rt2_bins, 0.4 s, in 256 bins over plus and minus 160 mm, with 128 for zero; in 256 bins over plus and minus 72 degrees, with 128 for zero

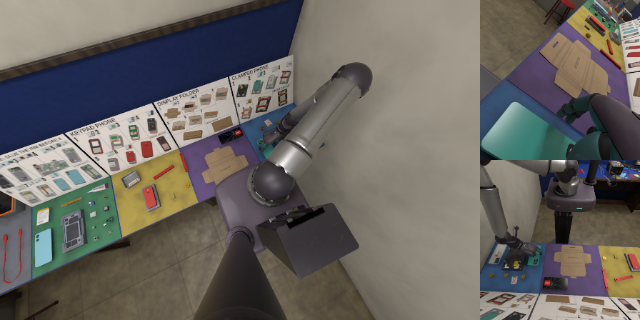R 319 -196 56, 0 0 -100, -4 100 0, 88, tips 15 -5 125, 24 98 126, 6 98 126, -10 40 66, -22 39 59. Base. Camera -7 130 934, 33 -14 -93, -39 -92 0

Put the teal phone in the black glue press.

0 128 128 112 128 127 128 79 128 137 128 128 119 128 128 118 128 128 128 128 128 128 128 128 128 128
